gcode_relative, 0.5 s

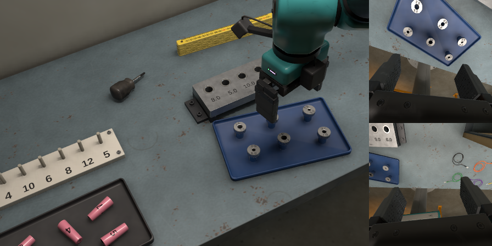R 644 -254 258, 0 0 -100, 0 -100 0, 94. L 602 29 148, -1 0 -100, 1 -100 0, 94. Camera 261 460 747, 53 -34 -78, -61 -79 -7

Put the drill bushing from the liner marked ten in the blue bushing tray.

M2
